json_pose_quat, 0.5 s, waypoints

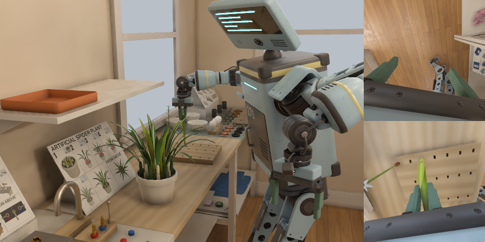R 313 -651 193, 1 2 -100, -95 32 0, 15. L 137 524 227, -1 2 -100, 63 -78 -2, 110. Base. Camera 517 1375 686, -9 -97 -24, -99 10 -2
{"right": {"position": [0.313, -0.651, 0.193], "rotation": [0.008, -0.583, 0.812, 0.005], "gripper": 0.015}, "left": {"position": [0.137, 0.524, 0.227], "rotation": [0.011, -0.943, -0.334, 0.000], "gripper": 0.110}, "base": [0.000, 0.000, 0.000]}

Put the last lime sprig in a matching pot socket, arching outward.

{"right": {"position": [0.328, -0.538, 0.300], "rotation": [0.008, -0.789, 0.614, 0.007], "gripper": 0.009}}
